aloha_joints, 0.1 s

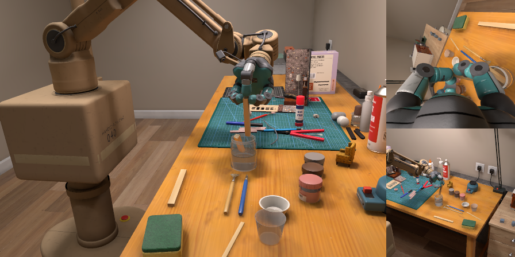R joints 8 61 131 -65 95 -89, 652 -282 199, -20 -88 -42, 8 42 -91, 7, tips 0 -7 106, 15 8 113, -15 9 113. Torso joints 87. Camera 688 -1022 388, -21 92 -34, 98 20 -6
[0.135, 1.060, 2.282, -1.132, 1.654, -1.547, 0.05, 0.000, -0.007, 0.106, 0.015, 0.008, 0.113, -0.015, 0.009, 0.113, 0.087]

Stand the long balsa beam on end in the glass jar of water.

[0.133, 1.100, 2.316, -1.131, 1.653, -1.547, 0.00, 0.000, -0.007, 0.106, 0.008, 0.005, 0.107, -0.009, 0.005, 0.107, 0.087]
